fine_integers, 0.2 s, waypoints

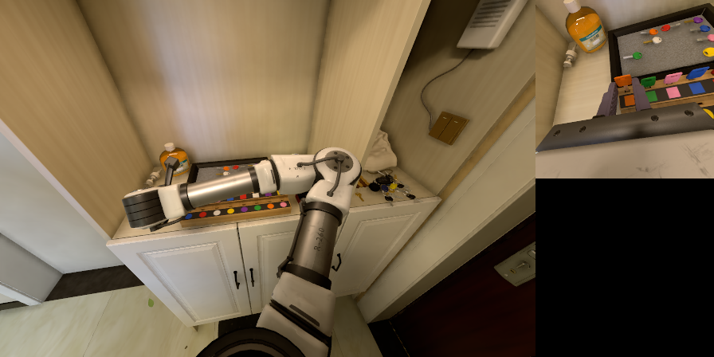R 710 142 86, 83 -4 -56, -5 -100 0, 26. Base. Head -12 38. Camera 254 -18 456, 77 -17 -61, -21 -98 0
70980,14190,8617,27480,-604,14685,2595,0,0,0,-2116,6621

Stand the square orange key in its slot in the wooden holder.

70980,14190,7817,27487,-596,14675,0,3,-4,-2,-2128,6619
